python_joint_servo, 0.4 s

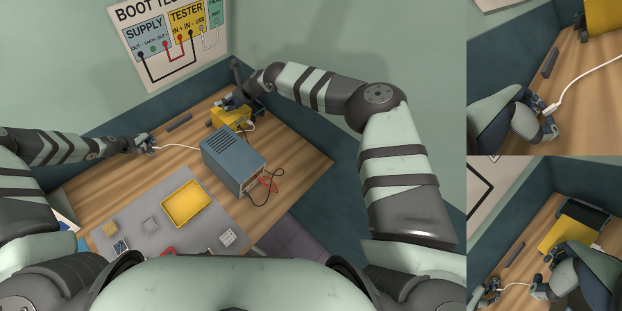R joints 99 11 65 65 30 -20 35, 609 75 969, -16 90 -41, 63 -22 -74, 15, tips 14 20 91, 14 59 91, 5 37 62, -8 34 55. L joints 104 48 14 86 -15 0 -40, 532 339 798, -1 -32 -95, -100 0 1, 8, tips 15 -24 91, 15 -53 92, 6 -36 63, -9 -34 55. Torso joints 754. Base. Head 1 60. Camera 121 3 1470, 50 1 -87, 2 -100 0
right.servo_j([1.719, 0.188, 1.131, 1.137, 0.528, -0.356, 0.619])
right.gripper.move(0.015)
right.move_thumb(0.014, 0.020, 0.091)
right.move_index(0.014, 0.059, 0.091)
right.move_middle(0.005, 0.037, 0.062)
right.move_ring(-0.008, 0.034, 0.055)
left.servo_j([1.815, 0.838, 0.237, 1.502, -0.253, 0.005, -0.697])
left.gripper.move(0.008)
left.move_thumb(0.015, -0.024, 0.091)
left.move_index(0.015, -0.053, 0.092)
left.move_middle(0.006, -0.036, 0.063)
left.move_ring(-0.009, -0.034, 0.055)
torso.move(0.754)
base.move(0.000, 0.000, 0.000)
head.move(0.024, 1.047)

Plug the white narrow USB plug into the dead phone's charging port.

right.servo_j([1.719, 0.187, 1.131, 1.135, 0.528, -0.357, 0.619])
right.move_thumb(0.014, 0.021, 0.090)
right.move_middle(0.005, 0.036, 0.062)
left.servo_j([1.812, 0.838, 0.237, 1.498, -0.254, 0.003, -0.696])
left.gripper.move(0.000)
left.move_thumb(0.015, -0.028, 0.090)
left.move_index(0.016, -0.045, 0.091)
head.move(0.023, 1.045)
